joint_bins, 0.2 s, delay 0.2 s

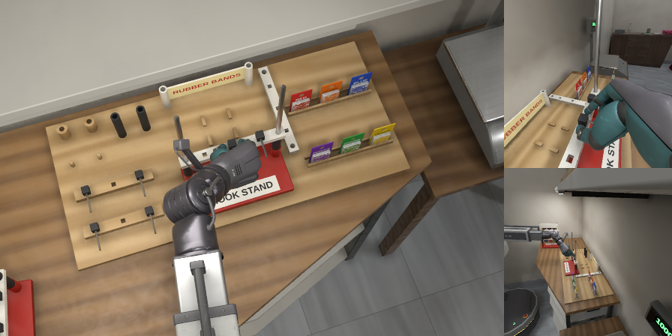R joints 13 88 70 -43 -53 111, 710 -253 150, 62 -8 -78, -9 -100 3, 8, tips 15 28 122, 15 67 123, 7 34 82, -8 31 76, -18 32 67. Torso joints 636. Camera 230 -79 1324, 33 -15 -93, -39 -92 1

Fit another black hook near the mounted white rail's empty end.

128 135 116 131 123 123 27 128 128 128 128 128 128 128 128 128 128 128 128 128 128 128 128
